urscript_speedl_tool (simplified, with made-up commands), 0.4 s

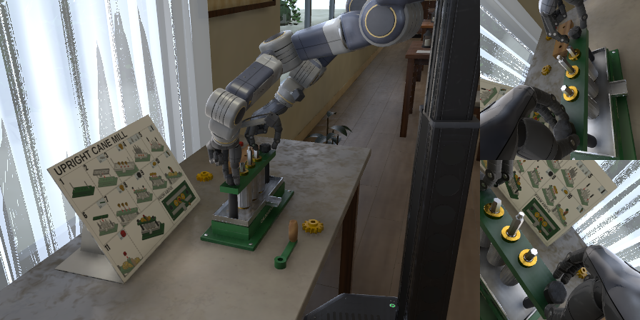R 58 451 1224, 0 100 0, -100 0 1, 38, tips 15 20 124, 23 73 125, 7 73 125, -10 40 66, -21 39 59. L -36 452 1007, 0 100 0, 12 0 -99, 20, tips 26 -29 124, 25 -66 125, 4 -64 124, -10 -41 57, -21 -41 52. Base. Camera 622, -1 37 93, 100 3 0

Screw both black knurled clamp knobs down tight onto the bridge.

right: speedl(in_tool([-0.001, -0.001, 0.000, 0.00, 0.00, 0.00]), a=5)
right: rq_move(154)
right: set_thumb([0.000, 0.000, 0.000])
right: set_index([0.000, 0.000, 0.000])
right: set_middle([0.000, 0.000, 0.000])
right: set_ring([0.000, 0.000, 0.000])
right: set_little([0.000, 0.000, 0.000])
left: speedl(in_tool([0.001, -0.001, -0.001, -0.01, -0.01, 0.02]), a=5)
left: rq_move(173)
left: set_thumb([0.005, 0.065, 0.015])
left: set_index([0.005, -0.038, 0.006])
left: set_middle([-0.003, -0.033, 0.008])
left: set_ring([0.000, 0.000, 0.004])
left: set_little([-0.001, 0.003, 0.003])
set_base([0.000, 0.000, 0.000])
